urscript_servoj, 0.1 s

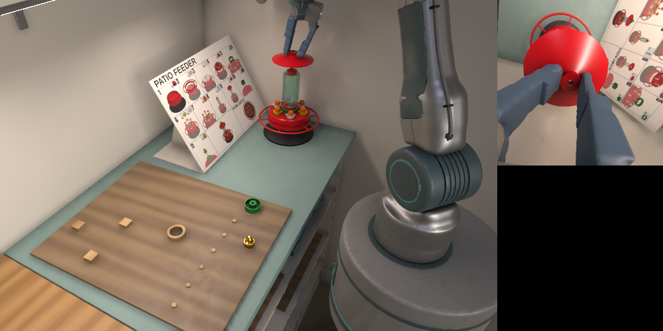R joints 42 21 86 10 65 39, 490 -368 287, 19 3 -98, 98 9 19, 26. Torso joints 180. Base. Camera 64 645 694, 39 -69 -61, -88 -48 -1
servoj([0.7406, 0.3743, 1.5063, 0.1684, 1.1414, 0.6744])
rq_move(181)
set_torso([0.180])
set_base([0.000, 0.000, 0.0000])

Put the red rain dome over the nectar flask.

servoj([0.7406, 0.3762, 1.5216, 0.1688, 1.1229, 0.6716])
rq_move(208)
set_base([0.000, 0.000, 0.0001])
